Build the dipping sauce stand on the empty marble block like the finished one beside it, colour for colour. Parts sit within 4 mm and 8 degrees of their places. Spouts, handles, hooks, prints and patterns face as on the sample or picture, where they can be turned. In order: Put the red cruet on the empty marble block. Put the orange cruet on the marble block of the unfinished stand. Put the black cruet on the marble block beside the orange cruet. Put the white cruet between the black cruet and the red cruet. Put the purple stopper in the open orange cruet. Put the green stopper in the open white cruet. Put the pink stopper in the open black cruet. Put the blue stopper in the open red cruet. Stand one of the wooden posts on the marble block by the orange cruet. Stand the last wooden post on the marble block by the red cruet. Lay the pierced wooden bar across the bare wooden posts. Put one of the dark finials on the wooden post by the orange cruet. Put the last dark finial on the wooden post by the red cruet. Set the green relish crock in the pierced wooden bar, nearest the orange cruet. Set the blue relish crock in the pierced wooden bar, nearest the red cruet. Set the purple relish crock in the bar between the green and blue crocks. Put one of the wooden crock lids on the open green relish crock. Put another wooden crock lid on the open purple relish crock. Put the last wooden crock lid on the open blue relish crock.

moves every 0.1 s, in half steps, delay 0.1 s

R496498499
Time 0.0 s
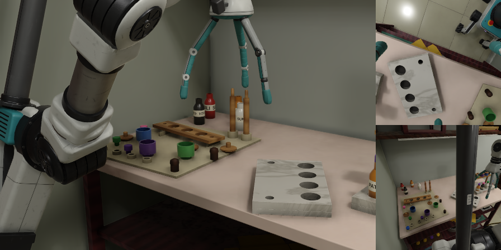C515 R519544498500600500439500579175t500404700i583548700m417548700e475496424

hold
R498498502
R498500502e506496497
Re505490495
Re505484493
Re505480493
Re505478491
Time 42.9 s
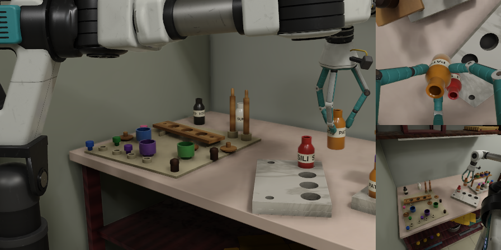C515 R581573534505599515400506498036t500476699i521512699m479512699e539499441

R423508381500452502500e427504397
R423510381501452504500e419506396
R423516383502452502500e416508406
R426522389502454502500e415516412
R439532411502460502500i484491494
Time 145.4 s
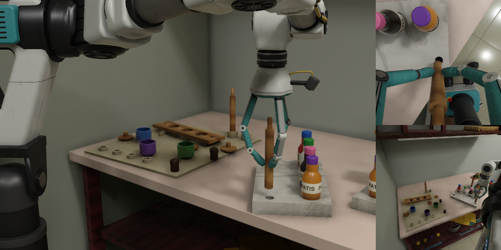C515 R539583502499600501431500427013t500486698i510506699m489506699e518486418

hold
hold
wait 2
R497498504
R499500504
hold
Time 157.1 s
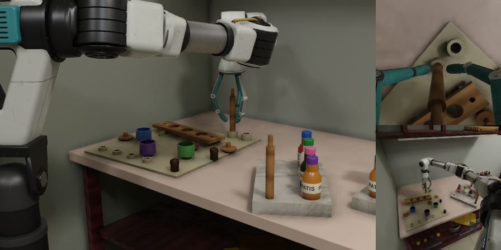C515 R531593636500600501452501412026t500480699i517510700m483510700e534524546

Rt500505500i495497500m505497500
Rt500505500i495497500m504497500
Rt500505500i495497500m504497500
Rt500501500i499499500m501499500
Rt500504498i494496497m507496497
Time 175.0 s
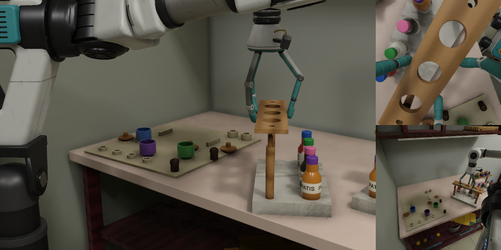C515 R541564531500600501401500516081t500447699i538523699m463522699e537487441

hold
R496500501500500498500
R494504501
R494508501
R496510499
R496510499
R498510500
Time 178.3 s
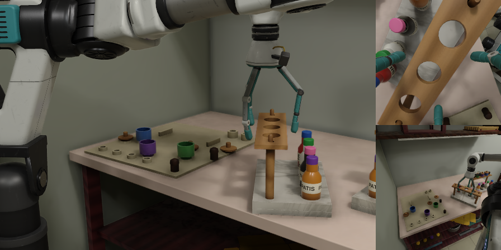C515 R541572531501600501401500516117t500435699i556532700m444532699e538489442

R496452501500496500500
R496436501500488500500
R487436506498482500500
R472450516498476500500
R445472531498472498500e523514537
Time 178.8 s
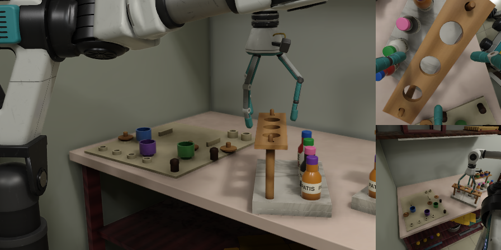C515 R540564531501600501401500511116t500435699i556532700m444532699e538488442

R419494548496464499500e538526560
R399510559496458499500t500506500i496497500m505497500
R388520564496454499500t500512500i491495500m510494500
R386526565496452499500t500512500i490494500m511494500
R384528565496452499500t500512500i490494500m511494500
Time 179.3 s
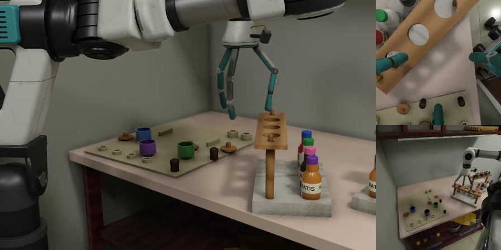C515 R526562540501600499401501487105t500442699i552530700m449529699e545492454

R384532565496452501500t500512500i490494500m511494500
R384536565496452501500t500512500i490494500m511494500
R386540563496452501500t500512500i490494500m510494500
R389546562496452501500t500512500i489494500m510494500
R395554556498454502500t500512500i489494500m510494500
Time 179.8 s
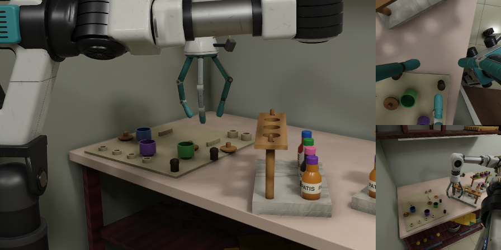C515 R504569552502600496410500456067t500462699i536520700m466520699e553505483

R406562550498456502500t500505500i489494500m509494500
R428572537498458502500t500505500i495497500m504498500
R455580522498460502500t500501500i499500500m501500500e488536547
R476580511498466502500t500507499i493496498m507496498
R490572503498474502500t500502500i498499500m502499500
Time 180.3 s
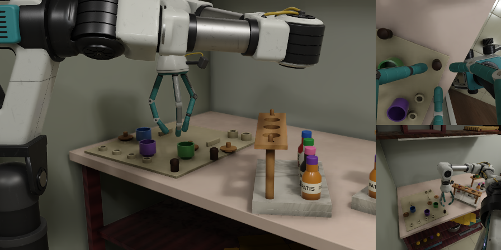C515 R488582562503600494427498432041t500474699i524514700m477514699e551520507

R496554499500482502500t500506499i492495498m507496499
R498532498t500498501i502501501m498501501
Rm498501501
hold
Rt500499500
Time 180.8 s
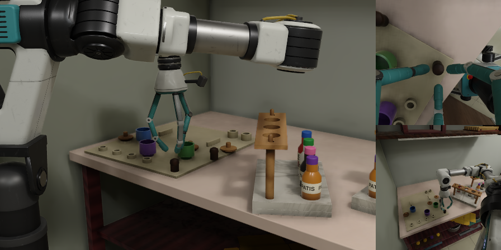C515 R487593562502600494436497423035t500476700i521512699m480512699e550522507

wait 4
R496496497
R497496495
hold
R496498497
hold
hold
R498508498
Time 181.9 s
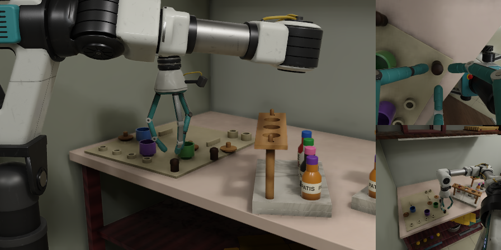C515 R487593562502600494436497423036t500475700i521512700m479512700e550522507

R498520498
R496538497
R496550497
R496550497
R498542498
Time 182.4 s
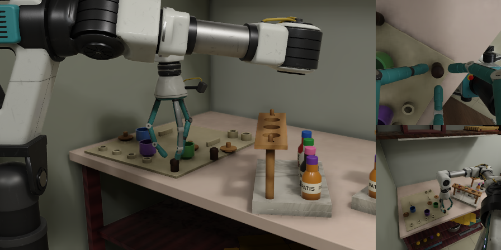C515 R487599562502600494436497423036t500475700i521512700m479512700e550524507

R498526498
hold
hold
Rt500503500i497498500m503498500
Rt500505500i496497500m504497500
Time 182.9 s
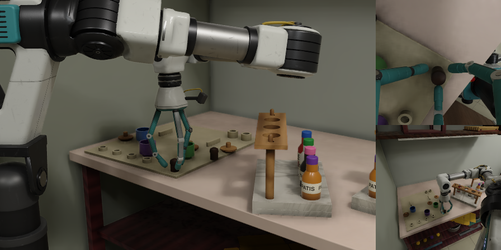C515 R487603562502600494436497423036t500475700i521512700m479512700e550525507

Rt500505500i496497500m505497500
Rt500505500i495498500m505498500
Rt500505500i495498500m505498500
Rt500505500i495498500m505497500
Rt500505500i496497500m504497500
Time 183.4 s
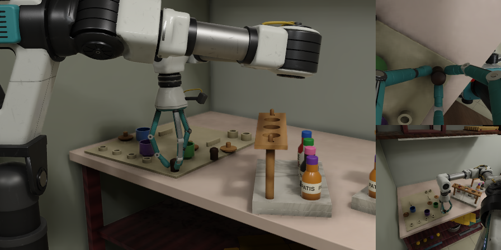C515 R487603562502600494436497423020t500483700i514509700m486508700e550525507

Rt500504499i495497498m505497498
Rt500508497i490494496m510494496
Rt500511495i485491493m515491493
Ri486492494
hold
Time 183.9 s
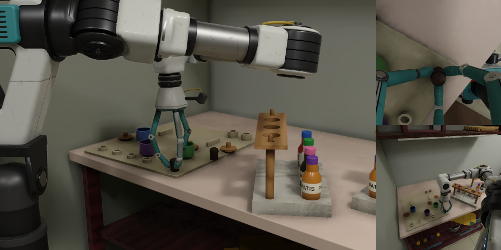C515 R487603562502600494436497423017t500485699i513507699m487508699e550525507

Rt500510497m513492495
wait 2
R498480500500502500500t500516495i480489492m521487491
R498462498500506500500t500521492i473486488m528483487
R503442494500512498500t500522492i472485487m528483486
R508432485500520498500m528482486
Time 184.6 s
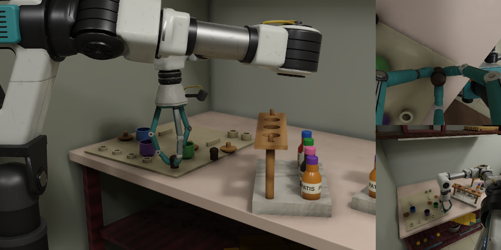C515 R487599562502600494434497425016t500486698i512507699m488508699e550524506

R527426465502528498500
R546426444502536500500
R565424424502542500500
R575426411502546500500
R579428406502546498500
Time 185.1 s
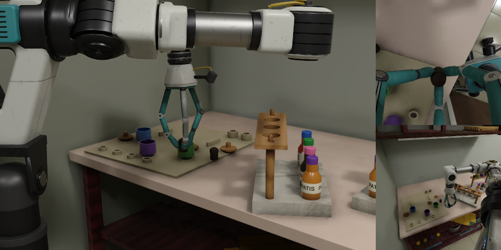C515 R496585552501600495419498442016t500486698i512507699m488508699e553510488

R580432404502548498500i472486487e466380318
R582434404502548498500e449388313
R582434402502548500500e430402317
R584436402502548500500e415414323
R584436400502548500500e405430338
